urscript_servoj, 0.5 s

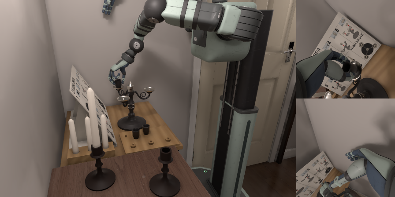R joints 170 -1 14 95 38 -50 68, 517 -207 539, 32 34 -89, 20 -94 -28, 81, tips 13 -10 103, 18 89 104, 3 90 105, -11 90 102. L joints 103 -18 66 79 70 19 8, 487 -119 200, 0 0 -100, -100 0 0, 28, tips 12 -17 105, 20 -58 106, 5 -58 105, -8 -34 56. Torso joints 806. Base. Camera 515 883 515, -16 -91 -38, -98 18 -1
servoj([2.9728, -0.0247, 0.2441, 1.6608, 0.6622, -0.8749, 1.1785]) # right
rq_move(0) # right
set_thumb([0.013, -0.010, 0.103]) # right
set_index([0.018, 0.089, 0.104]) # right
set_middle([0.003, 0.090, 0.105]) # right
set_ring([-0.011, 0.090, 0.102]) # right
servoj([1.7955, -0.3102, 1.1598, 1.3771, 1.2270, 0.3390, 0.1426]) # left
rq_move(165) # left
set_thumb([0.012, -0.017, 0.105]) # left
set_index([0.020, -0.058, 0.106]) # left
set_middle([0.005, -0.058, 0.105]) # left
set_ring([-0.008, -0.034, 0.056]) # left
set_torso([0.806])
set_base([0.000, 0.000, 0.0000])

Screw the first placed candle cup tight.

servoj([2.9715, -0.0254, 0.2432, 1.6591, 0.6622, -0.8760, 1.1774]) # right
servoj([1.8089, -0.2668, 1.1485, 1.4335, 1.1535, 0.3497, 0.0504]) # left
rq_move(224) # left
set_thumb([0.015, -0.045, 0.096]) # left
set_index([0.018, -0.045, 0.102]) # left
set_middle([0.004, -0.046, 0.100]) # left
set_ring([-0.008, -0.034, 0.053]) # left
set_base([0.000, 0.000, -0.0004])
